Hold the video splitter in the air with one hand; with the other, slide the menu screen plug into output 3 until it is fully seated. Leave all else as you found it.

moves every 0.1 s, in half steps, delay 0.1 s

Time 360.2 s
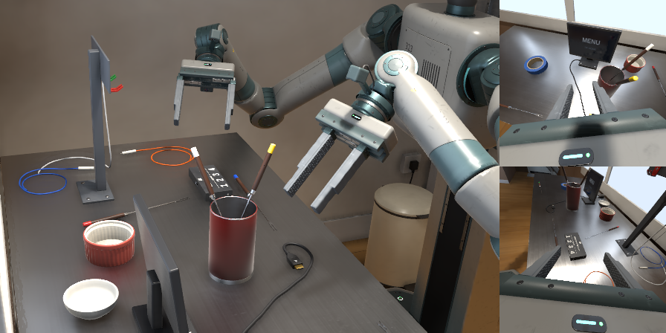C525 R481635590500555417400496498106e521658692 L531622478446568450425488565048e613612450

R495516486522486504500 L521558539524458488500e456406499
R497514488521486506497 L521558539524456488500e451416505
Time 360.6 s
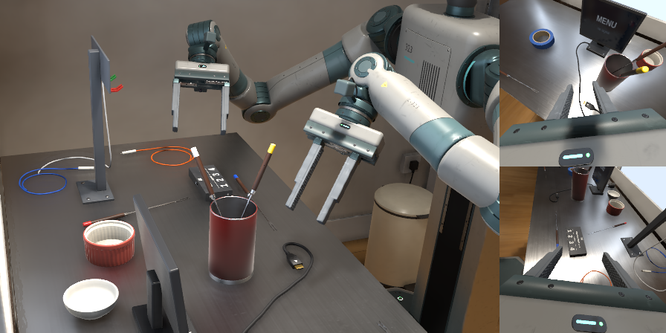C525 R480638588505565424401495489099e515652688 L534632484463577449411486544048e606598450

R499516492520484503500 L511548538519456492500e439454521
R502516491520484503495 L508544539519454492500e436464524
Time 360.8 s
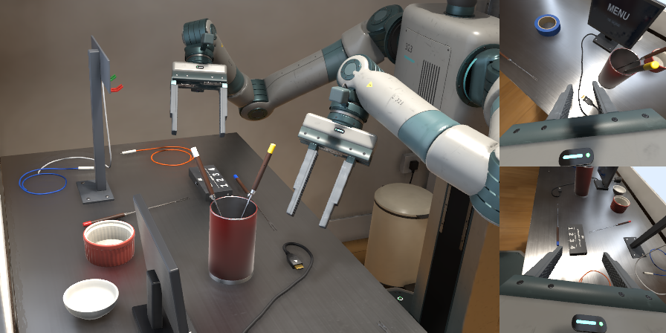C525 R480640587508569428401495484099e513649686 L534636487471581449406486532048e601594452

R502516491520484503500 L504540538517454491500e434476527
R500514493519484502500e470452487 L499534537516454492500e437482530
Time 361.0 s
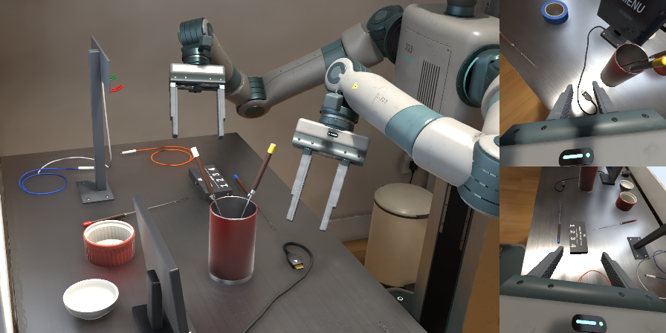C525 R480641586510573433402495480094e511647684 L535640490479584450403487519048e596591454

R502514494519482502500e470450490 L495532536516454492500e440484529
R505516496520482500500e469448494 L493530535514454491500e444482530
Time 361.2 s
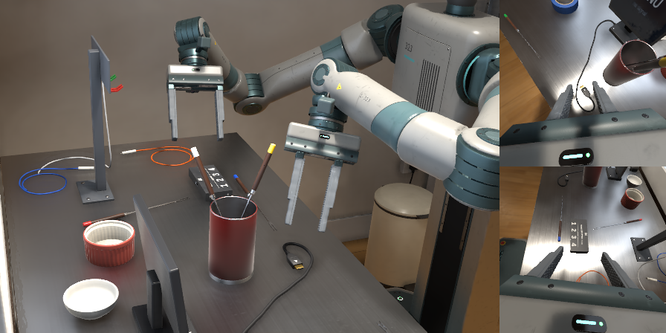C525 R480643585514578438404496473094e509643683 L534643493490587452401489502048e591590456

R505512496517484501500e472450491 L491524531513456493500e451476528
R506512499516486499497e476454492 L489520527510458493500e457472527
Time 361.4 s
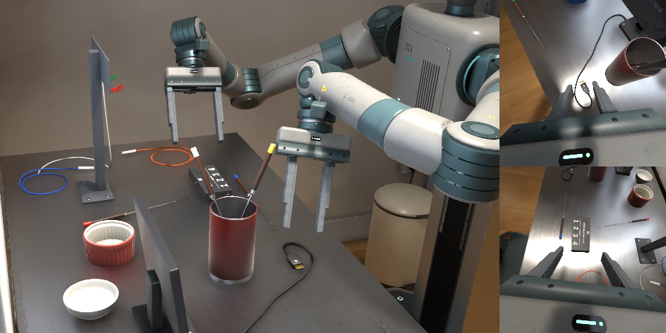C525 R480644585516580442405497470094e506639682 L534645495496588453401491492048e587588458

R506508499513488500497e480460493 L490514520508466496500e466470522
R506506499510490500500e484466495 L491510516507472498500e474474518
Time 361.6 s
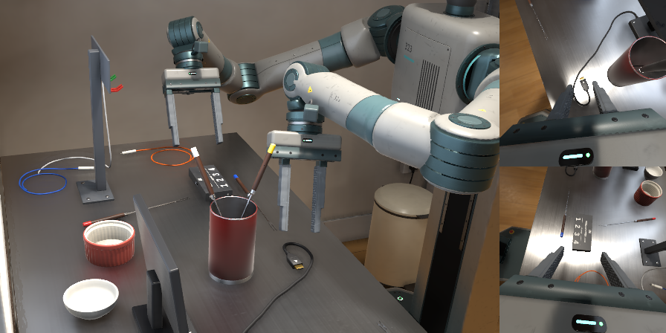C525 R481645585518582446406499466091e505636682 L532646497502590456402493481048e584586460

R504504501507492500500 L494504511504482498500e486482509
L498502506
